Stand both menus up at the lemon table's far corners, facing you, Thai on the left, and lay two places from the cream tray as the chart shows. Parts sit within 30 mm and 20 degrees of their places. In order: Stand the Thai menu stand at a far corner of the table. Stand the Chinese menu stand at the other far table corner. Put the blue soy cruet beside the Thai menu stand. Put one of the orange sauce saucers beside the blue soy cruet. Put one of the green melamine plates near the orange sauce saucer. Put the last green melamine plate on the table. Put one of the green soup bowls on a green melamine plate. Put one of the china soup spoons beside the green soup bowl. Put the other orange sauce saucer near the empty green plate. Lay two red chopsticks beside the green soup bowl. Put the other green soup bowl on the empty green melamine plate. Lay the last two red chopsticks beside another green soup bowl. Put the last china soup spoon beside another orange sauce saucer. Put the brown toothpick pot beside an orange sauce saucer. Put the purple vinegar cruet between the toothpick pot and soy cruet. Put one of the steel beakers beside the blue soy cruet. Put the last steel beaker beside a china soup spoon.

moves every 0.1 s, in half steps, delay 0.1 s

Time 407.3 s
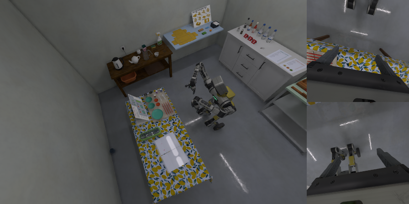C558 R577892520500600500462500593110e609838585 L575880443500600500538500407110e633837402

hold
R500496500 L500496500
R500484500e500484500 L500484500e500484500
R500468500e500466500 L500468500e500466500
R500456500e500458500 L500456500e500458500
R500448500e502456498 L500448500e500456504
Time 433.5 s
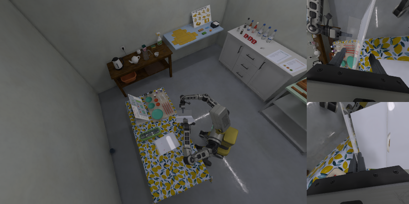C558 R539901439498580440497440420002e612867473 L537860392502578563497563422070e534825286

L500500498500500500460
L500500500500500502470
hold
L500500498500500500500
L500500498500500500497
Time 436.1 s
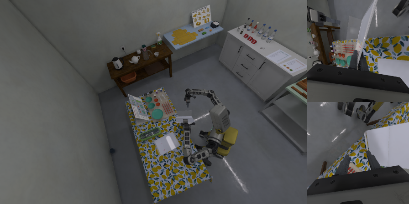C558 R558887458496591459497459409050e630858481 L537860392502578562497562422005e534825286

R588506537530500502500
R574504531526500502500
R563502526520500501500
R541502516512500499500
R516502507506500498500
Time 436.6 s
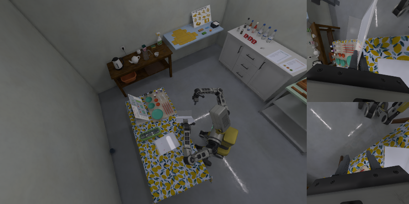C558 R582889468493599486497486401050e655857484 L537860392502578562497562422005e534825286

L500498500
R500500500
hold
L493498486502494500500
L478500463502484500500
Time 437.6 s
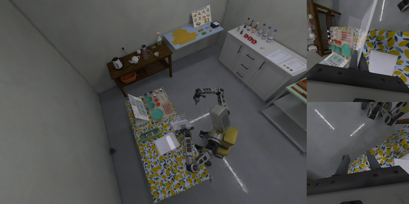C558 R583889469493599487497487401050e655857484 L527860373485578561518563425005e540833269

L446504399502458500500
L444504396502458500500
L444504396502458500500
L446504397502456500500
L446504395502456502500
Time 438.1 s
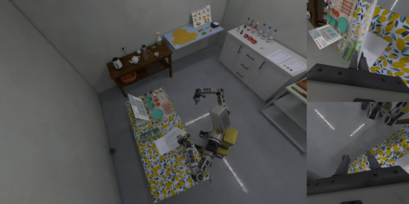C558 R583889469494599487497487401050e655857484 L512862345462577551547564439005e550850254

L444502394502458502500
L444502394502458502500
L446504393502456502500e523544491
L446504393502456502500
L446502395502458504500
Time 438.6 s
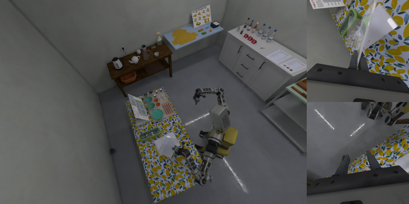C558 R583889469493599487497487401050e655857484 L497864315444576532567564464005e558864248

L448502393500458504500
L450504391500458500500
L452506393498460496500e502504500
L456510393499462488500e492494504
L460514395499464478500e484476505
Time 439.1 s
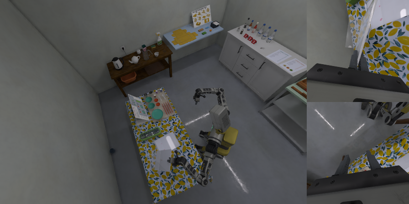C558 R583889469493599487497487401050e655857484 L482866283438578505578562496005e561868247

L464518400500468470500e475462509
L468518404502472466500
L471516410504474468500
L473514418506476470500
L474514430506480474500
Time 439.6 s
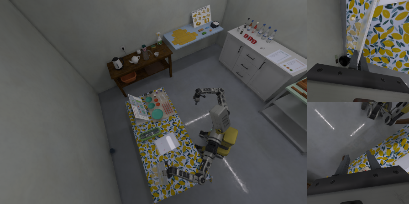C558 R583889469494599487497487401050e655857484 L473872258463593493591538520005e554858250

L475514444505484478500
L476514461503488484500
L475514476501494490500
L479516489500498494500
L484516495502500496500
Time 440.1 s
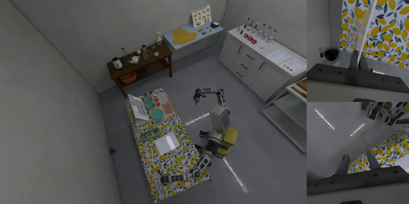C558 R583889469493599487497487401050e655857484 L467877244483598494592517534005e543846260

L492516498
L496512498
L496516498
hold
hold
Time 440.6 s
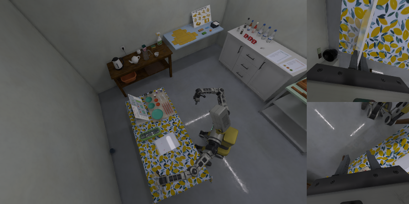C558 R583889469493599487497487401050e655857484 L465880243485599496593515534005e540845264

hold
hold
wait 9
L498502500
hold
hold
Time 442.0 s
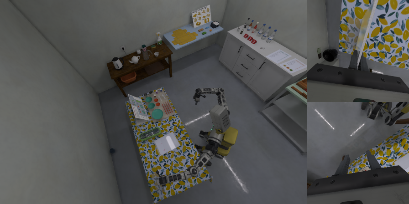C558 R583889469493599487497487401050e655857484 L465880243485599496593515534005e540845264

hold
R496496500500492500519 L500502500500500500540
R494492500500482502500 L498500498500500500540
R490490499502474502500 L486496493496500504540
R490488501502468502500 L473488488493500510535
R490488501502466502500 L461480484493500518500
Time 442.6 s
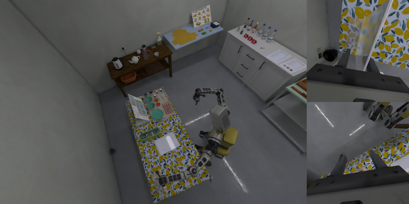C558 R582887469494599487509488401069e653857484 L464880242484599495592517534045e539845265

R490488499502464502500 L455478481491498521500
R490486499502462502500 L461482484489498523500
R490486499502462502500 L469488488490500525500
R492484498502464500500e484488499 L477494489490500525500
R494486500502464500500e490482499 L481500491490500525500
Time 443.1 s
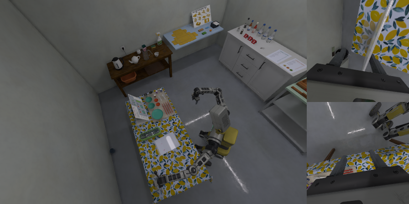C558 R579884469497599487543490411069e648856484 L454875238465593486587537533070e539844265

R494486500502462502500e490476497 L482506493490500525500
R496488500502462500500e492478498 L482510493490500525500
R496486498502464500500e492482498 L480514493491500523500
R496486498504464502500e494478498 L476514493493502524500
R498486498504464502500e496474496 L471516488493502524500
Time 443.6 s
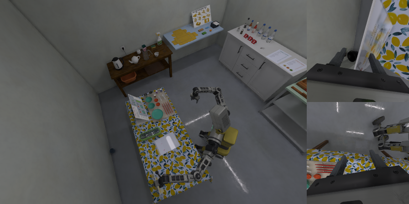C558 R578880468501599488572491431069e645851483 L448877236444580478575560528070e548852255

R498486498502464500500e496476496 L469510488493500522500
R498486498502464500500e492482496 L484488495495500512500
R498486498502462500500e494480496 L502462500498500504500
R500486498502462502500e496480496 L514448505
R498486498502464502500e498480496 L520448507
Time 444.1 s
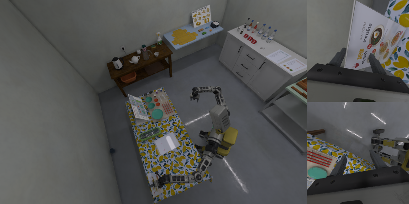C558 R577876468503600492592494461069e643844482 L443875234433570474565572524070e550855253

R498488498504464502500e500482496 L521452509
R498486498504464502500e498484496 L523456511
R498486498502462502500e496486496 L533460522498498498500
R498486498502462502500e498480494 L540468538498496496500
R498486498502464502500e498484496 L528498568496490492500
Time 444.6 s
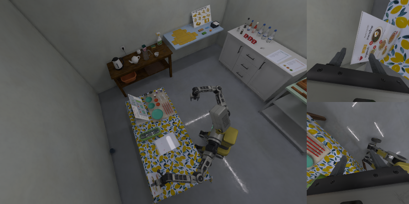C558 R577872467504600496600496496069e643840481 L450862238433570474566572524070e552855252

R498486498502464502500e498492498 L510532593493486488500
R498488500502464502500e500482494 L498552604489484483500
R498486498502464502500e502482494 L496558604491482481500
R498486496502464502500e498490496 L496560604493484482500
R498488498500466502500 L494560604495486484500
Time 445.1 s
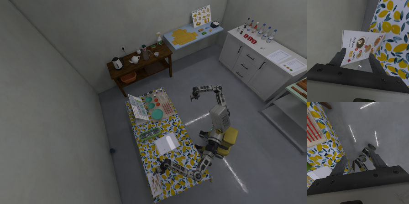C558 R576868467502600499595498531069e643835480 L453870262446575461570565528070e546851257

R498488498500470502500 L494562604499488484500
R498490498500472502500 L496562604505492484500
R498492498502474502500e502492498 L498564606511498485500
R498492498502478502500e504482494 L498566608517502487500
R498492498500482502500 L498566608521506487500
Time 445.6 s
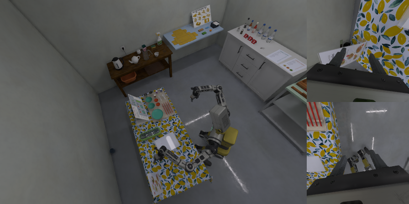C558 R576865466501600500582500557069e642834479 L452887291462582457577554535070e532845274

R500494500500486500500 L498566606523506487500
R500498500 L498564606523506487500
L498562602523506489500e477512555
L499556590521506489500
L499548578517506491500
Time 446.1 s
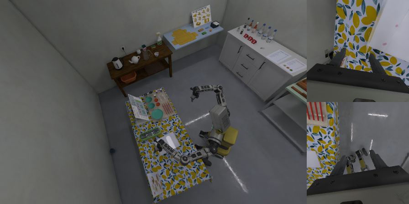C558 R576864466500600500575500566069e643832478 L451906321471593477584536541070e524849290

L498538564514504493500
L499528548510504495500
L500516526
L500506508502500500500
hold
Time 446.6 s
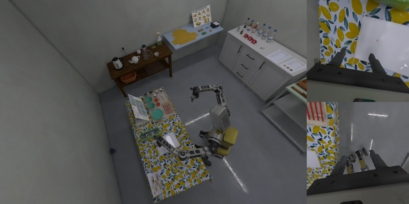C558 R576864466500600500576500565069e643832478 L451915336477597488587526541070e521853299

hold
L488524505500504500480
L473548508500508500500
L474558506500506500500
L480556503
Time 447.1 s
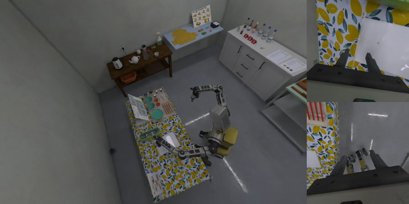C558 R576864466500600500576500565069e643832478 L448921337477597489588526539050e520857303

L486548499
L490536497500502500500
L494518498
hold
L500500500
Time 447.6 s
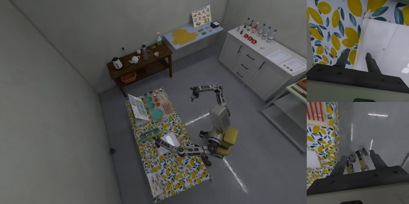C558 R576864466500600500576500565069e643832478 L445932337477597490589525538050e520864310

hold
L500500498500500500460
L500500500500500500460
L500500500500500500460
L500500500500500500480
hold
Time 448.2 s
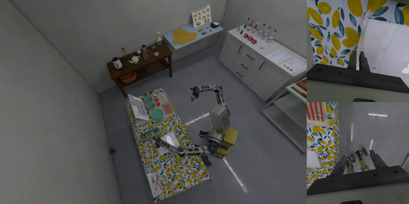C558 R576864466500600500576500565069e643832478 L445932337477597490589526537007e520864309

L500500500500500500500
hold
L502500500
L502496500
L500482500502500496500
L502464498504500492500
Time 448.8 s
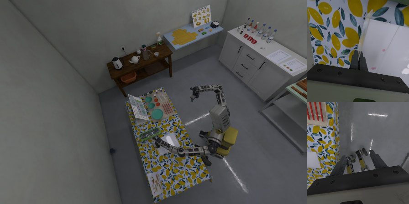C558 R576864466500600500576500565069e643832478 L445932337476597490589526538002e520863309

L524448497504506492500
L550440495502514492500
L574448494502518494500
L586458497502520496500
L592466496500522498500
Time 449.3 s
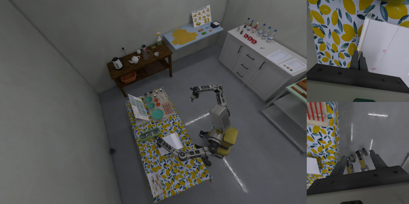C558 R576864466500600500576500565069e643832478 L454919336479598494593522530002e522856295

L592466496500524498500
L592466498500522498500
L592466502500520498500
L587468519e518488471
L580470539e502480502
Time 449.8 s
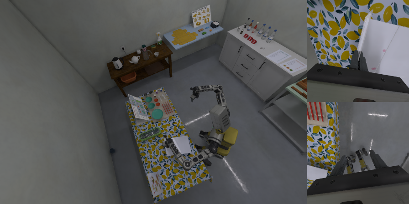C558 R576864466500600500576500565069e643832478 L481909336476597499597524509002e531851274

L564474562500490496500
L549478579500478494500
L539480586500474494500
L537482586500472496500
L537482586500472496500
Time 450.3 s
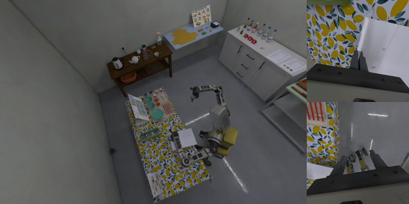C558 R576864466500600500576500565069e643833478 L496903355478597495594522525002e525846290

L537482586500474496500
L537482588502474496500
L537482586502472496500e495482590
L535482582502474496500e501482588
L533484578502476498500e507484581
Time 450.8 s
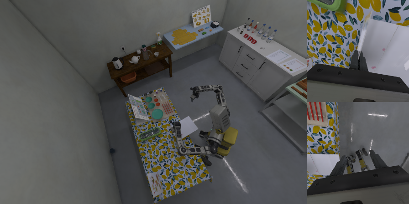C558 R576864466500600500576500565069e643832478 L505899377482598490585521548002e522842311

L530486570502478496500e510492571
L524486560502482496500
L519488545502486498500
L516492533502490498500
L509496519
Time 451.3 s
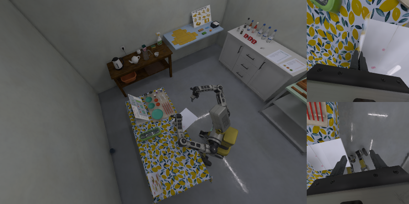C558 R576864466500600500576500565069e643833478 L513895395485598487574520564002e524839330

L502498506
L500498500504500498500
hold
hold
hold
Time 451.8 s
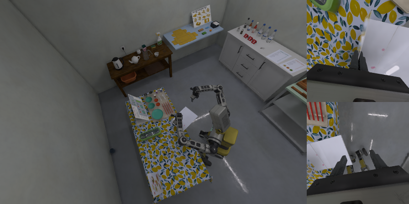C558 R576864466500600500576500565069e643833478 L514895397485598488573519566002e525839332

B500500504
B500500511
L500498500502500496500 B500500519
B500500526
B500500533
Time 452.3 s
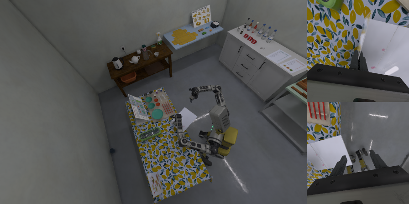C558 R571864463500600500573500569069e639833479 L512895392486598487570519569002e526839328

B500500540
R498498498 B499500547
L500498498 B499500553
B500500559
B500500564
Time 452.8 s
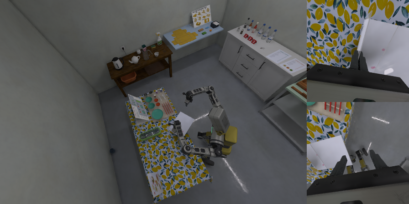C558 R553864450500600500560500580069e618832478 L507895370489598485557519580002e532839311

R500502500500498500500 B500500568
R500500498 L502498500 B499500572
B499500575
B499500578
L500498500502498498500 B500500580
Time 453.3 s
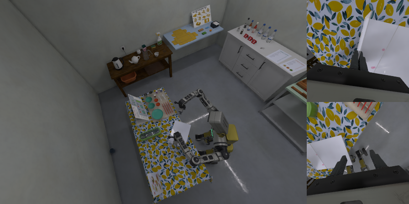C558 R530864425500600500534500594069e586832469 L508895335493598483533519593002e547839285

B500500581
B500500581
B499500581
B499500580
B499500578
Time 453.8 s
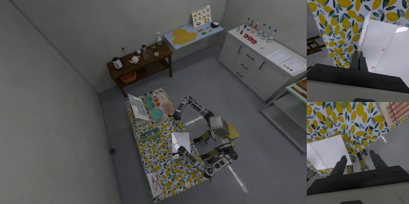C558 R513864389500600500504500600069e553832449 L521895297500598481501519598002e573839262

B500500575
B500500572
B500500569
B499500565
R500500502 L500498502 B499500559
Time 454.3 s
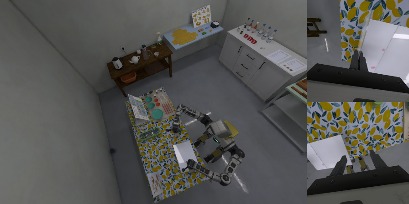C558 R509864354500600500475500597069e530832422 L542895267505598482474519595002e603839249

B500500553
B500500547
B500500541
L500498502 B500500535
L500498504502502500500 B500500528
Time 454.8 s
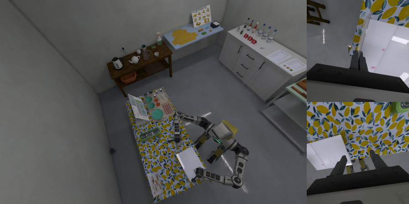C558 R511864331500600500458500591069e519832400 L560895252508598483457519588002e624839245

R500500502 B499500520
R500500502498502500500 L498498502 B499500512
R500500504
R500500502 L498498502 B496500506
B489500514
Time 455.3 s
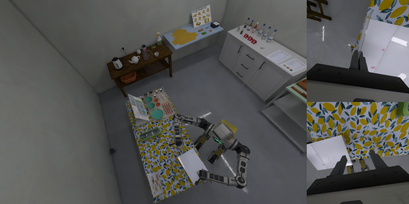C558 R513864325500600500454500589069e516833393 L566895249509598483453519586002e632839245

B481499526
L504496500 B473499536
B466499545
R502498500 B460498553
R502498498500498500500 L502498502 B454497561
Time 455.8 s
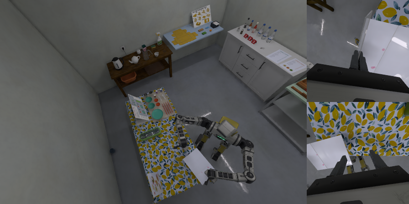C558 R527864320500600500442500582069e520833389 L589895251511598485442519579002e651839254

B449497567
B446497572
B444496575
B443496577
L500496502 B443496577
